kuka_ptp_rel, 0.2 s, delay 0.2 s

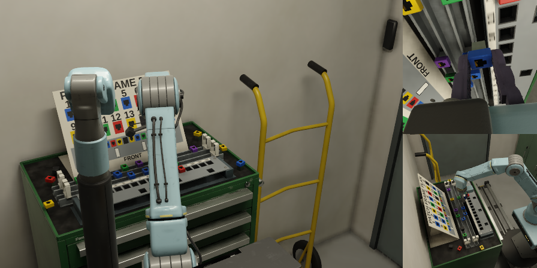R joints 21 33 -3 87 -17 71 45, 567 -219 98, 1 1 -100, -100 0 -1, 25. Torso joints 544. Base. Camera -705 373 886, 77 -45 -46, -50 -87 1

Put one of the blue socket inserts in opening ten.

PTP_REL {A1 0.26, A2 -0.64, A3 -0.06, A4 2.58, A5 0.84, A6 -2.41, A7 0.33}
GRIP(0.0)
